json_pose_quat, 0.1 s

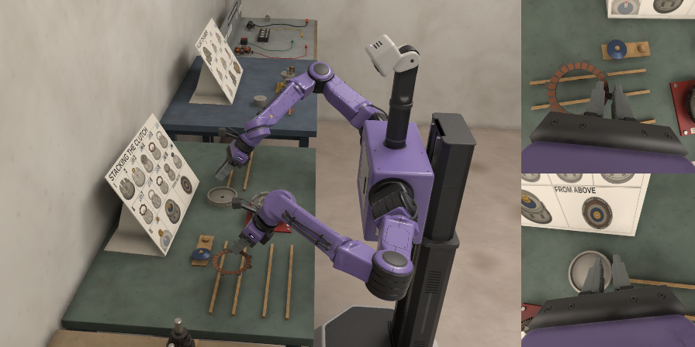R 600 -131 72, 60 14 -79, 24 -97 0, 19. L 489 279 93, 55 -17 -82, -30 -96 0, 18. Base. Camera 332 1481 1065, 7 -85 -52, -100 -8 1
{"right": {"position": [0.600, -0.131, 0.072], "rotation": [0.038, -0.939, -0.113, -0.322], "gripper": 0.019}, "left": {"position": [0.489, 0.279, 0.093], "rotation": [0.043, 0.942, -0.143, 0.299], "gripper": 0.018}, "base": [0.000, 0.000, 0.000]}

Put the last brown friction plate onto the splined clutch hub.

{"right": {"position": [0.600, -0.131, 0.071]}, "left": {"position": [0.471, 0.209, 0.104], "rotation": [0.060, 0.933, -0.196, 0.296], "gripper": 0.009}}
